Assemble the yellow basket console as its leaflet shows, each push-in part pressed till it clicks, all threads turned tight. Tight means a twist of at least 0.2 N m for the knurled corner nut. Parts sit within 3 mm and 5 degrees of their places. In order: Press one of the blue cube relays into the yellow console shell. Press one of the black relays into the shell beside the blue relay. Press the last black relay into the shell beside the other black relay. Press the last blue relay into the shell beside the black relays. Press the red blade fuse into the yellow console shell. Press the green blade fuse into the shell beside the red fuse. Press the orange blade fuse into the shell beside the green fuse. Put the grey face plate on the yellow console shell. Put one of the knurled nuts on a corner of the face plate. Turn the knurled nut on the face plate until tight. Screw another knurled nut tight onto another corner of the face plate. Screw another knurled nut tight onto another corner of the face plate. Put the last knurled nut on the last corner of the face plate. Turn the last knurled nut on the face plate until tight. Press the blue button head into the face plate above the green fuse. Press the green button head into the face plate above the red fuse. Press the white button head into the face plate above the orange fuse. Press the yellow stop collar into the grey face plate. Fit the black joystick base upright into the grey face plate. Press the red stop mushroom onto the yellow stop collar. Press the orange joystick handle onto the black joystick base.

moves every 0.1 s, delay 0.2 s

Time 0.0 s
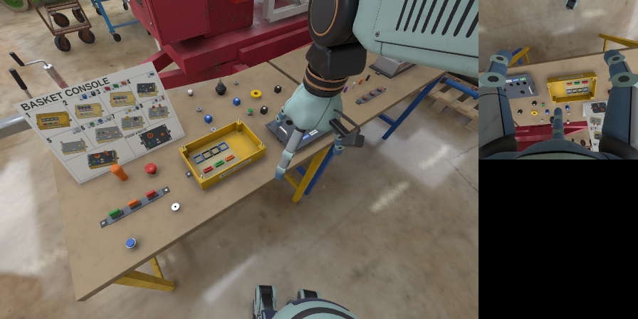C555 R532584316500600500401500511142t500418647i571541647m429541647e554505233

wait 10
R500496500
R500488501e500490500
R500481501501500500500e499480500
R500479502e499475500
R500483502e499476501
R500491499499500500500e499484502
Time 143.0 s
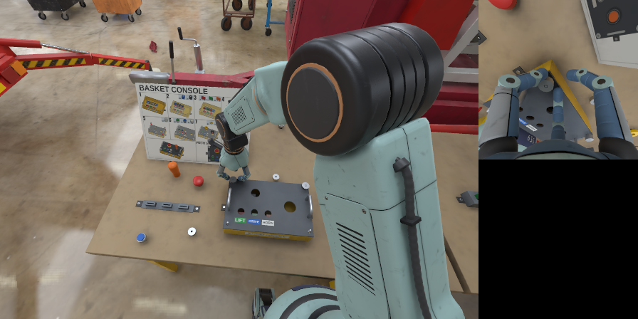C555 R496655344500600500590501543032t500475647i520512647m480511647e526531290

R487500474m498497500
R500500485m500489498
R516500494m501494498
R525500498i500500499m500497499
R526500499i497502499
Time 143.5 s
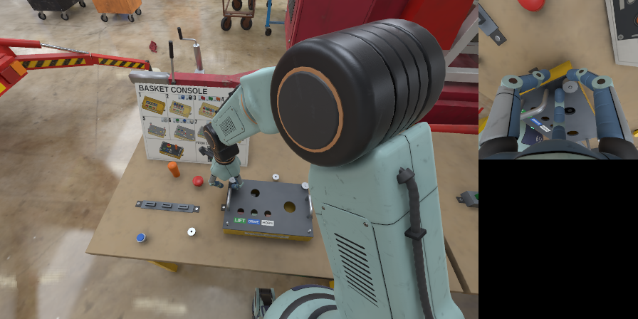C555 R491655334500600500590500543032t500477647i521512647m480514647e524528285

R513501507i490505498m500501501
R498500518i491502498
R490501530i497501499
R488501535
R488501510t500506498i501499501
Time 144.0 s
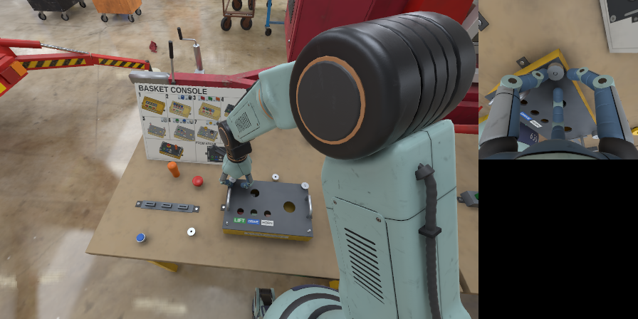C555 R498655337499600500590501543034t500473648i520512646m479512647e527528287

R486500480
R487499470
R490499476m499496500
R493500488t500499500m501491498
Rm501494498
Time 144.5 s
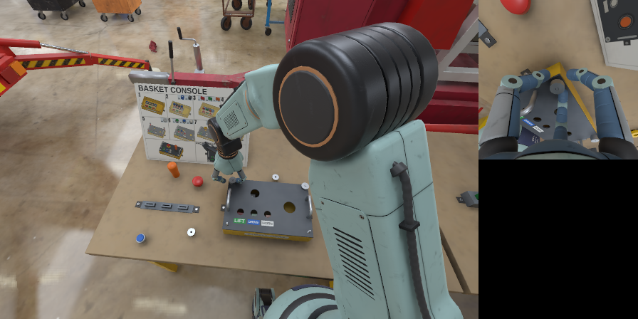C555 R492655337500600500590500543035t500477646i520512647m480521648e524529287

Rm500497499
Rm499499500
R501500499
R508500498
R517500497
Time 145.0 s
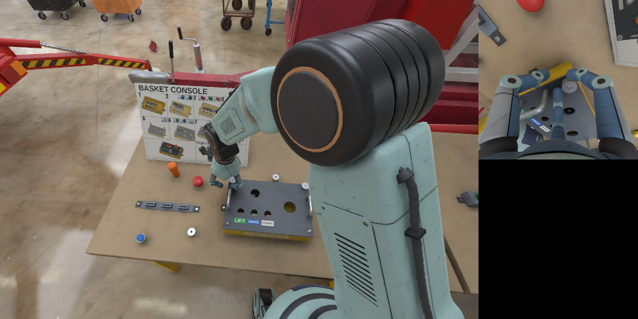C555 R490655334500600500590500543031t500476646i520512647m480511646e523528285

R523500497
R524500498i496502499
R513501507i490504498
R497500518i492501497
R489501530i497501499
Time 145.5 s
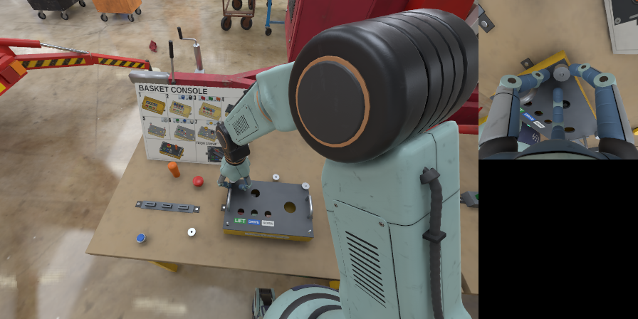C555 R499655333499600500590501543034t500476646i526511648m480511646e528526284

R488500534t500504499i500500501
R489501509t500507499i501500501
R486500480t500502500
R484499470
R487500474m499496501
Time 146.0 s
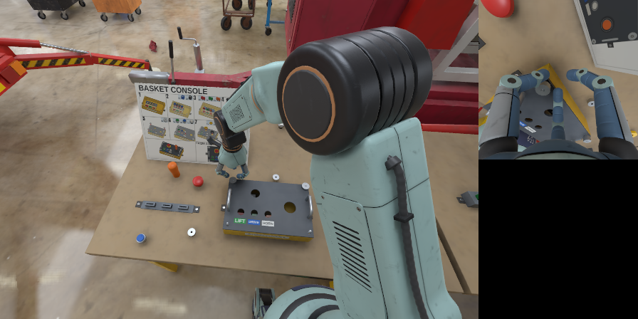C556 R495655343500600499590501543031t500476646i520512647m480511646e525531289

R500500484500501500500m497486500
R516499494m501492499
R526500498m500497500
R526500500i497502499m501500500
R514500507i490509499
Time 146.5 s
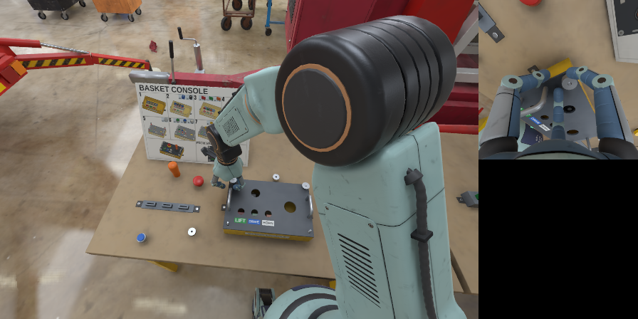C555 R493655333500600501591500543032t500477647i525507647m479512647e525527285

R500501517i488506498
R491501529i494503500
R487500537i499501500
R488501512t500507498
R486500480i501500500
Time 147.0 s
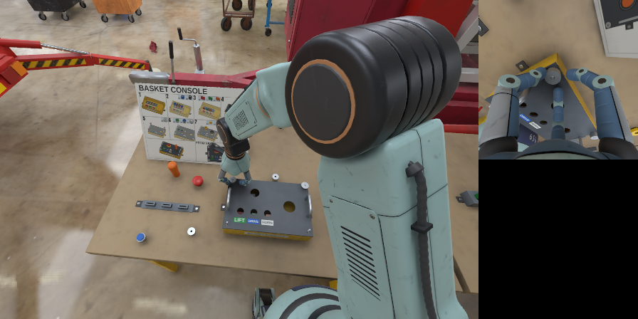C555 R497655340500600500590500543034t500471648i520511646m480512647e527529289

R485499469t500501500
R488500473t500499500m498497500
R501500481t500499500m491487501
R515499487m487479502
R520499496m494486499
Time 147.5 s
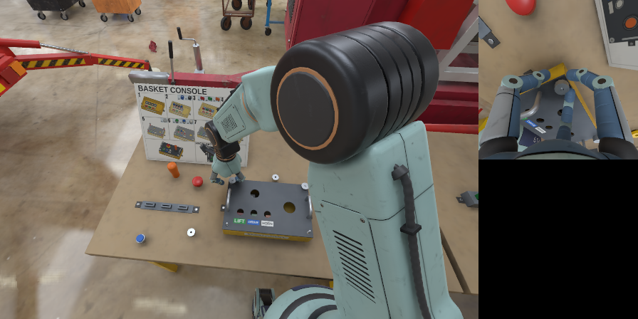C556 R490655336500600501590500543037t500477647i520512646m492532645e523529285

R520500501i494501499m498495500
R507500506i489505499m500499500
R492500509500498500500i489503498m501501500
R489500507500483500500m501501500
R496501503500467500500t500505500i495497500m505499500
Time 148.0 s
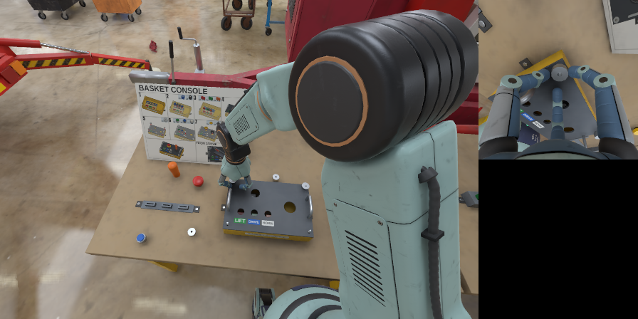C555 R497655334499600500591500543033t500476646i523512647m479511647e527527285

R500500501500460500500
R501500500500461500500t500505500i497496500m504498500
R500500499500476500500t500505500i501499500m504497500
Rt500501499i499498499m501499499
Rt500508496i488492494m511494494
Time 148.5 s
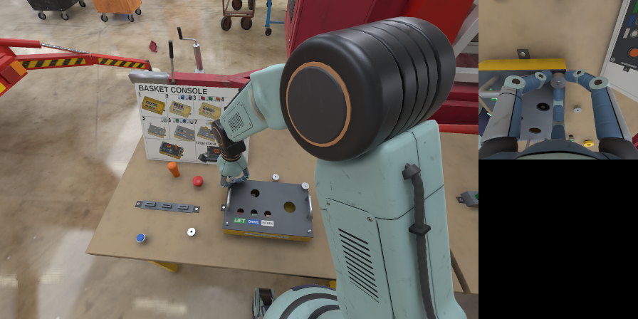C555 R495655337499600500554500584023t500481647i516510647m483510647e525528286

Rt500513493i479488488m519490489
Rt500514493m519490489
R500500500
R500500500500501500500
R500499500500509500500
R500499500500517500500
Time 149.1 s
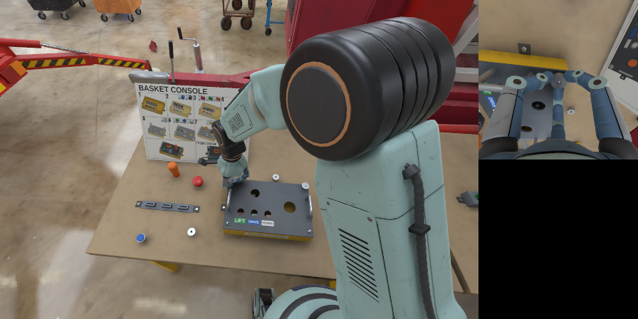C555 R495655336499600500548500588019t500483645i515509646m484508646e526528286

R500500500500520500500
R500500500500521500500i479492488
R500500500500521500500
R500499500500521500500i477495488m516487490
R500499500500521500500t500514493i474495487m517484488
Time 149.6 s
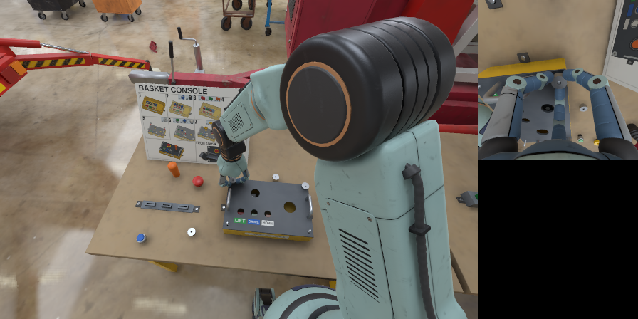C555 R495655336499600500571500570019t500484645i517506646m486511646e526528286

R500499500500521500500t500516492i471495484m519481486
R501499500500521500500t500517491i469496483m520478484
R501499500500520500500i468498483m519476484
R501499500500515500500i467500483m517475484
R501499500500510500500i467502483m516474484
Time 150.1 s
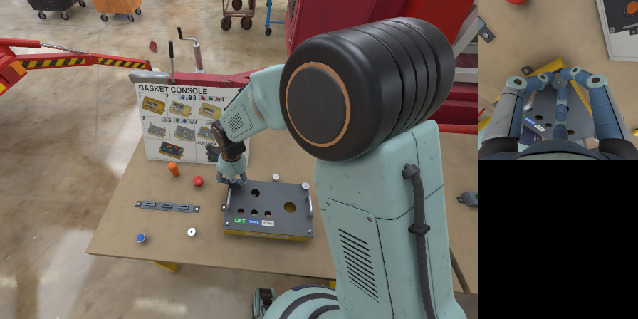C555 R495655336499600500593500537018t500484645i517502645m489514645e526528286

R501499500500508500500t501517491i467503483m516473484
R501499499500508500500t501517490i466504482m515472483
R500500500500500500500
Rt501517490i466505482m514470483
Rt501517491i466505483m514469483
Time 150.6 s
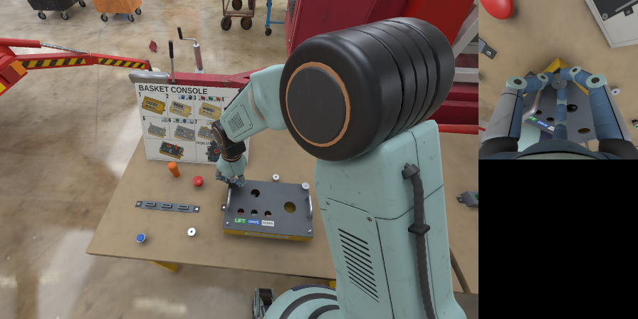C555 R495655336499600500598501518018t500484645i517501645m489515645e526528286

Rt501517491
Rt501517491m514468482
Rt501515492i469501484m516472483
Rt501507497i485501494m508487494
R500499499t500499500i501500500m500501500
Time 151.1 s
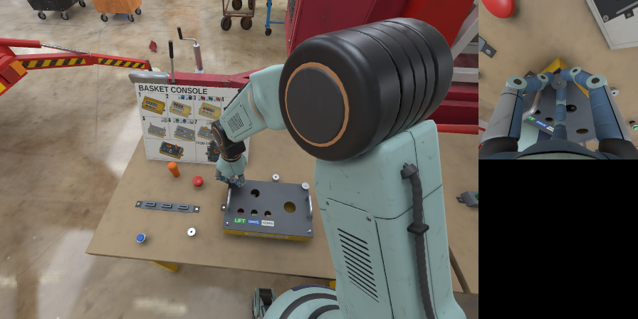C555 R495655337499600500598501522018t500484645i516502645m488514645e525529286

Rt500498500i502502500m498501500
Rt500496500i503503500m496502500
Rt500492500i506508500m491501500
Rt500492501i507509501m490499501
Ri504509501m493498501
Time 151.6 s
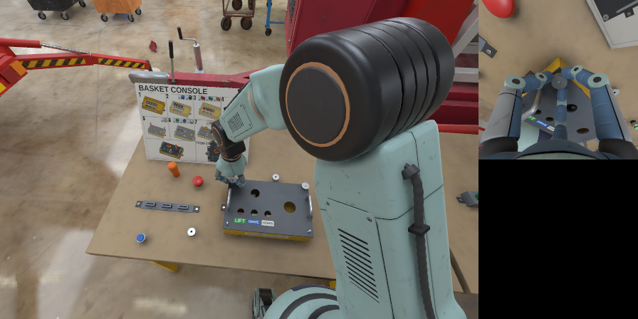C555 R495655336499600500598501521024t500482645i520503646m486516646e525528286

Ri500505501
R500499500t500496500i501504500m497500500
R500487500m497501500
R499471499500499500500t500497500
R492468493500492500500m498500500
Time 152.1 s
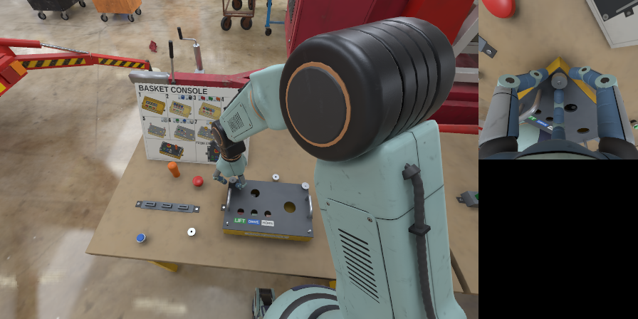C555 R495655336499600500598501521039t500473646i524513647m477514646e526528286

R482475484500482500500
R471484476500473499500
R465493470499466499500
R462502468499463500500
R463508468500464500500
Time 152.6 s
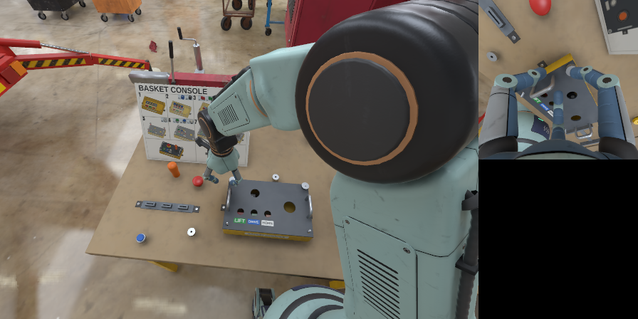C555 R487641330500600501590500544043t500470646i526515646m474515646e526522277

R469513473500470500500
R478517480499478500500
R487513489499488501500
R495505496500496501500
hold
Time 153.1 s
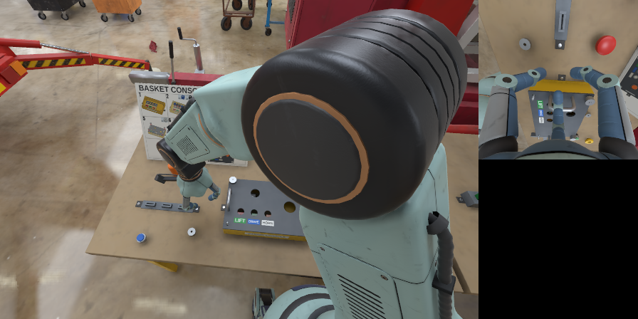C555 R469646315501600500549499587044t500470646i526515646m474515646e516524274

hold
hold
B494502500
B481506500
B467509500
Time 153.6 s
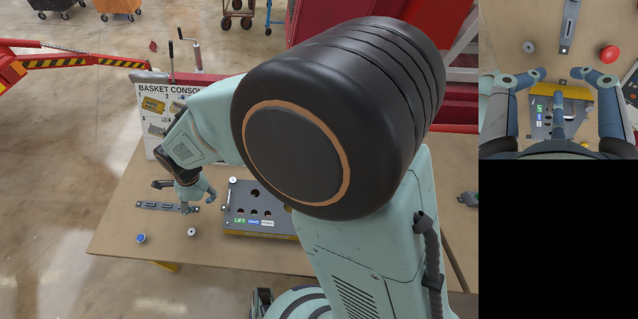C555 R468648314500600500546500589044t500470646i526515646m474515646e515524273

B459511500
B462511500
B476507500
R501501505499500500500
hold
